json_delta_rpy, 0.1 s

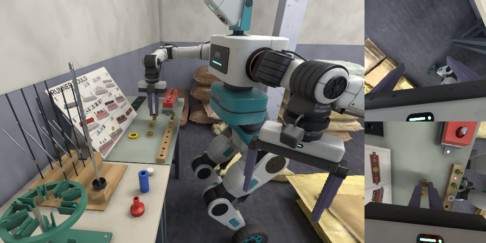R 413 -137 51, 0 0 -100, -96 28 0, 18. L 180 520 116, 0 0 -100, 71 -71 0, 128. Base. Camera 450 772 450, -18 -88 -44, -98 19 1

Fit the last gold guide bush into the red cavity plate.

{"right": {"position": {"x": -3.8, "y": -5.1, "z": 17.4}, "grip": 0.00}}
